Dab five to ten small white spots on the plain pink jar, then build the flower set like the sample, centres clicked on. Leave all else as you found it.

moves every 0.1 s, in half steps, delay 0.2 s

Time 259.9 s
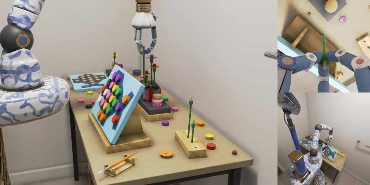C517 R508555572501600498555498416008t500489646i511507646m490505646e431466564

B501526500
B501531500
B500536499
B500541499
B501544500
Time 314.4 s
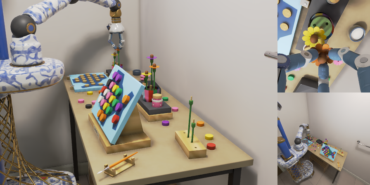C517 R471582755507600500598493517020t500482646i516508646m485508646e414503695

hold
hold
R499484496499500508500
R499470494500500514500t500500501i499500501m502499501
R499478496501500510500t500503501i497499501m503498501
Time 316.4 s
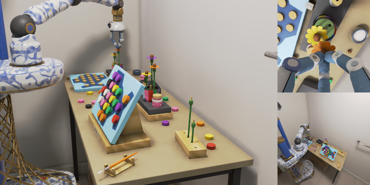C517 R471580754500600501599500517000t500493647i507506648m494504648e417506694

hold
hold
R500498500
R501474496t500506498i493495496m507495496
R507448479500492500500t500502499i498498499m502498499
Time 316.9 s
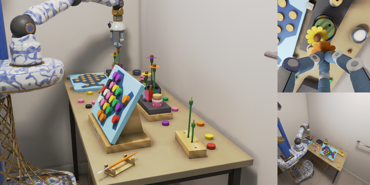C517 R471580754500600500599500517000t500493647i507506648m495504648e418506694

R514434456500480500500t500497500i503502500m496502500
R522448436500472500500t500492499i507503499m493504499
R526468426500466500500t500488499i510505499m489506498
R525478420500464500500t500488499i510505499m489505499
R527482418500464500500m492504500
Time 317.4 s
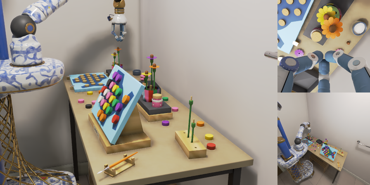C517 R475568743500600500595500533007t500489647i510506647m491506647e417496688

R527484420500464500500t500497500m496502500
R526486422500464500500
R525484420498464500500
R525484420498464500500
R527486420500466500500
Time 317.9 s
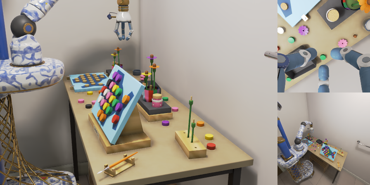C517 R483563719500600500575500566026t500479647i518511646m482511647e419482672

R527486420500466500500
R527484420500464500500
R526484422498464500500
R526484422498464500500
R528486422500464500500
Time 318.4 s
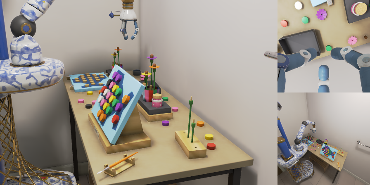C517 R489559699501600501552499585026t500479647i518511646m482511647e420477661

R528484422500466500500
R524486424500466502500
R520488439500472500500
R516492455500480500500
R507496479
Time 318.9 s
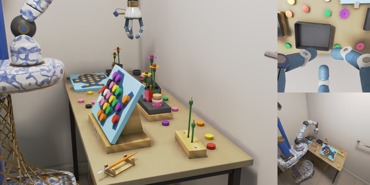C517 R496555678500600500522500598026t500479647i518511646m482511647e422474650

R503498494498498500500
hold
hold
hold
B500496500
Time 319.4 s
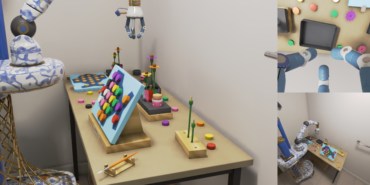C517 R498554674500600500515500599026t500479647i518511646m482511647e423474648

B500489500
R500500498 B499480500
B499473500
B499466501
B499459501
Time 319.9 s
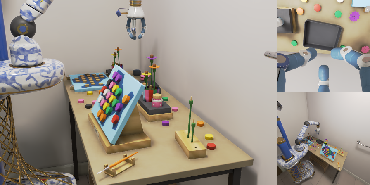C517 R499554666500600500516500599026t500479647i518511646m482511647e425474640

B498454500
B498449500
B498446501
B499444501
B498443500
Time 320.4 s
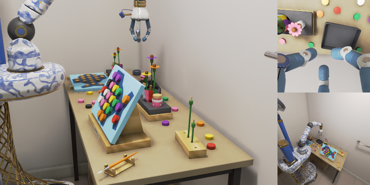C517 R506554642500600500515500599026t500479647i518511646m482511647e431474615

B498442500
B498443501
B499445501
B499448501
B498453500
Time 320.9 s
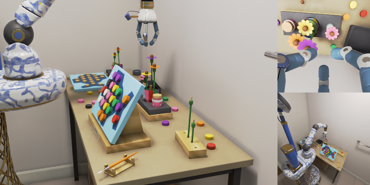C517 R513554615500600500515500599026t500479647i518511646m482511647e438474591

B498460500
B499466500
B499472500
B499479500
B500487501
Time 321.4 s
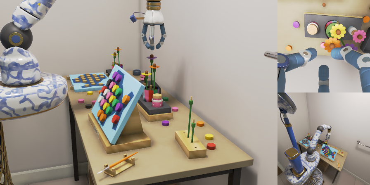C517 R519554593500600500515500599026t500479647i518511646m482511647e444474568

hold
hold
hold
hold
hold
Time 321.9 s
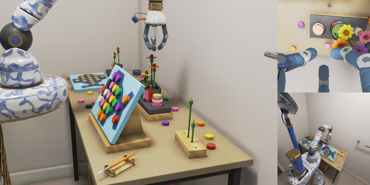C517 R520554589500600500515500599026t500479647i518511646m482511647e445474562

hold
R501500496
R509500477
R516500453
R524498428
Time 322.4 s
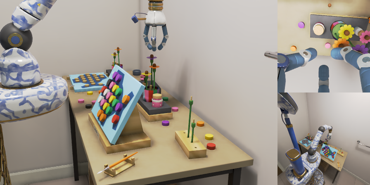C517 R521554587500600500515500599026t500479647i518511646m482511647e446474562

R532498409
R535500402
R537500400
R535500402
R535500400
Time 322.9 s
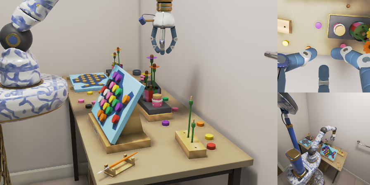C517 R529554563500600500515500599026t500479647i518511646m482511647e450476552

R537500400
R537500400
R535500402
R535500402500500498500
R535504402
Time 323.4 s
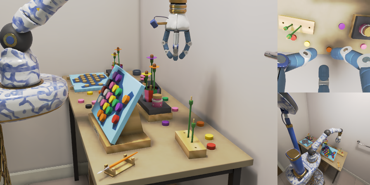C517 R539554536499600500515500599026t500479647i518511646m482511647e458485541

R534516407
R529540417
R525566432
R518586453
R512598470
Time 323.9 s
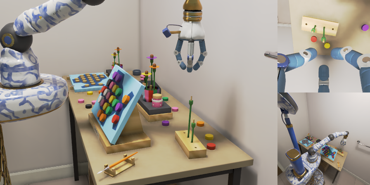C517 R546560514500600500515500599026t500479647i518511646m482511647e466498531

R507602481
R505596489
R501578496
R500554498
R500528500
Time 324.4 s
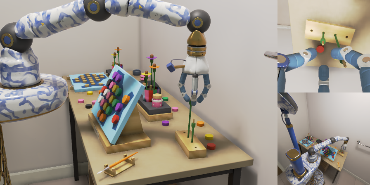C517 R549586507499600500515500599026t500479647i518511646m482511647e471511527

hold
hold
R500498500502500500500
hold
hold
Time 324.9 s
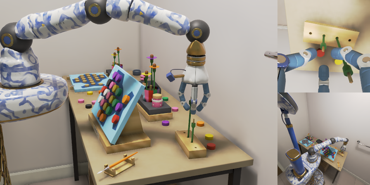C517 R549592507500600500515500599026t500479647i518511646m482511647e472513526

R504518499
R506536499
R506544499
R502542500
R500540500
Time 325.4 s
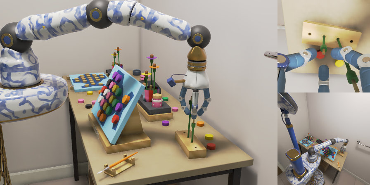C517 R550597507500600500515500599026t500479647i518511646m482511647e472516526

R500534498
R500520498
R500506500
hold
hold
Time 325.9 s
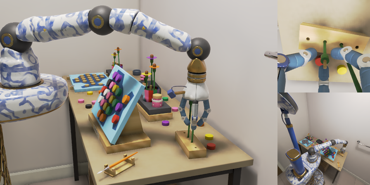C517 R550605507500600500515500599026t500479647i518511646m482511647e474522525

Rt500503500i498499500m502499500
Rt500505500i496498500m504498500
Rt500505500
Rt500505500i496498500m504497500
Rt500505500i496498500m504497500
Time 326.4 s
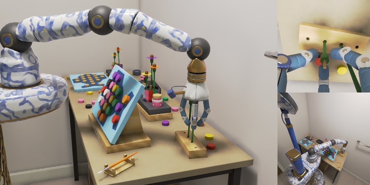C517 R550605507500600500515500599021t500482647i516510646m484510647e474522525

Rt500505500i496498500m504497500
Rt500505500i496497500m505498500
Rt500501500i500499500m503499500
Rt500506496i492495495m509495495
Rt500513492i483490489m517490488
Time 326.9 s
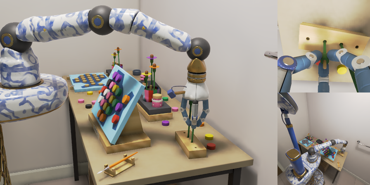C517 R550605507500600500515500599011t500488647i513508647m488507647e474522525

Rt500518489i477487484m522487483
Ri478488485m521488485
hold
hold
R500482500t500516491
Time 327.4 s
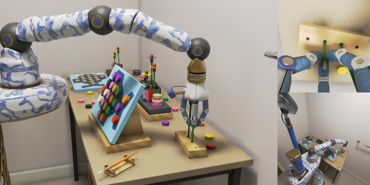C517 R550605507500600500515500599008t500490646i511507646m490506646e474522525

R500466500
R500460500
R500464500
R500478500
hold
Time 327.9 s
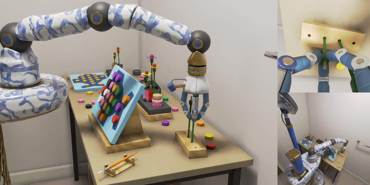C517 R550599507500600500515500599008t500489646i511507646m490506646e473519526

R500500500
hold
R500496500
R500474500
R500446500
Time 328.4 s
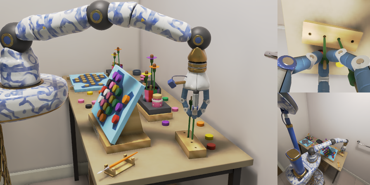C517 R550597507500600500515500599008t500489646i511507646m490506646e473518526

R496420503
R495402507500502500500
R491394511
R486396518500502500500
R478400529500504500500
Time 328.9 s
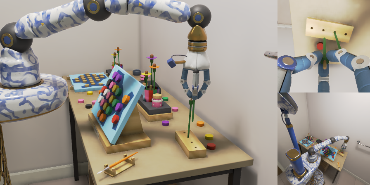C517 R549575508500600500516500599008t500489646i511507646m490506646e470508527

R470406543500504502500
R458432558500508502500
R445462572500510502500
R437482583500510500500
R435494588500510500500e438426551
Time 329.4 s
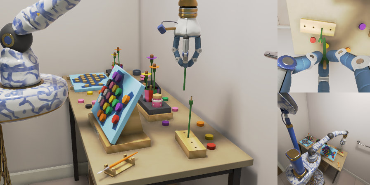C517 R541555519500600500521500598008t500489646i511507646m490506646e462492532

R435498586500510502500
R435500588500512502500
R435500588500512500500
R435498588500510500500
R435498586500510502500
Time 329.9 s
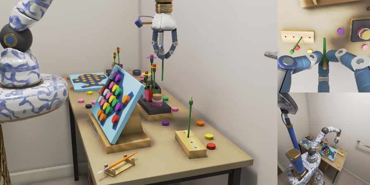C517 R522554545502600500532500595008t500489646i511507646m490506646e442470546

R437500585500512502500
R437500585500512502500
R440498581500510502500
R451498567500508500500
R466500545
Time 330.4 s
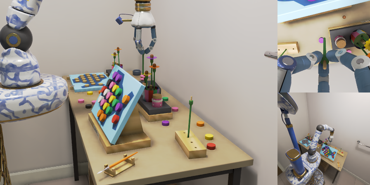C517 R506554567502600499541500591008t500489646i511507646m490506646e432463552

R483500523502502502500
R495500507
hold
hold
hold
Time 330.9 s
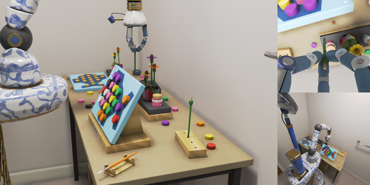C517 R500554575501600500544500590008t500489646i511507646m490506646e426461555

B500503500
B501508500
B502514500
B502520500
B502526500
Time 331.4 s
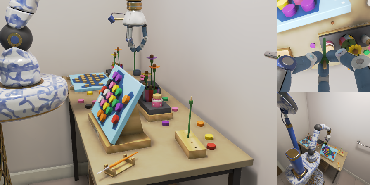C517 R500554577501600500544499590008t500489646i511507646m490506646e426461556

B503530500
B504535500
B504540500
B505544500
B505547500
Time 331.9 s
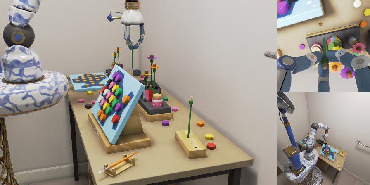C517 R496554596501600500544499590008t500489646i511507646m490506646e422461575

B505550499
B505553499
B506555500
B506557500
B506557500
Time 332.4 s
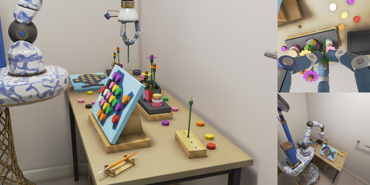C517 R491554620501600500544499590008t500489646i511507646m490506646e418461597

B506558500
B506558500
B506557500
B506554500
B506553499
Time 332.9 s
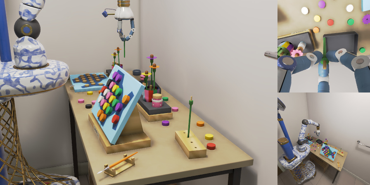C517 R485554655501600500544500590008t500489646i511507646m490506646e411461634

B505551499
B504547500
Rt501516491m520487486 B504543500
B504539500
B504534500
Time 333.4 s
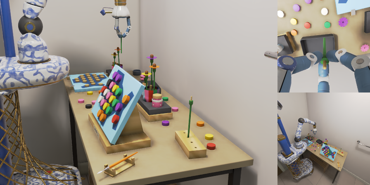C517 R479554681501600500544500590008t500489646i511507646m490506646e406461660

B503530500
B503525500
B502520500
B501513500
B501507500
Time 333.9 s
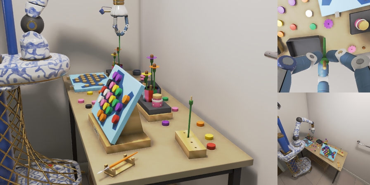C517 R477554696501600500544500590008t500489646i511507646m490505646e403461676

hold
hold
hold
R495500525
R490500556
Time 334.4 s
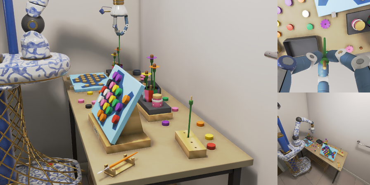C517 R476554698501600500544500590008t500489646i511507646m490505646e403461677

R485500583
R483498599
R482500607
R481500610
R480500608
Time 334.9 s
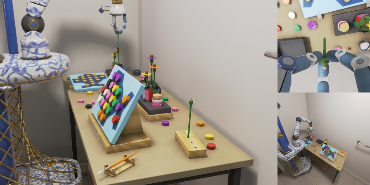C517 R473553717501600500544500590008t500489646i511507646m490505646e404462683

R480500608
R482500607
R481500610t501516491m520489486
R481502610
R482508605
